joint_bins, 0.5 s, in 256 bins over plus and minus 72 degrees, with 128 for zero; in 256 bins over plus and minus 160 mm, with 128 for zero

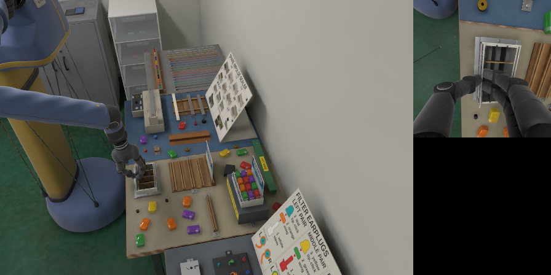R joints 72 76 -111 111 -47 -20 107, 539 -535 57, 13 2 -99, 97 18 13, 0, tips 0 -11 176, 15 8 177, -15 8 177. Torso joints 919. Base. Camera 889 -1562 1188, -2 74 -67, 100 0 -3

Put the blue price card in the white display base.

129 124 129 125 120 132 131 0 128 128 128 128 128 128 128 128 128 128 128 128 128
